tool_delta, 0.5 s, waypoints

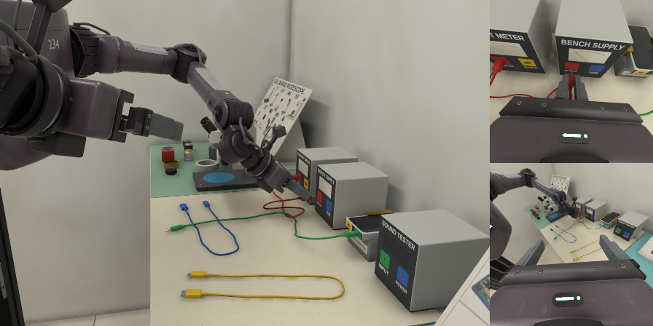R -133 96 463, 33 34 88, 93 7 -37, 110. L 144 368 941, 78 60 17, 21 0 -98, 11. Base. Camera 433, 0 30 96, 100 0 0

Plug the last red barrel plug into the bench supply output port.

R500500500500500500500 L511500514500500500489
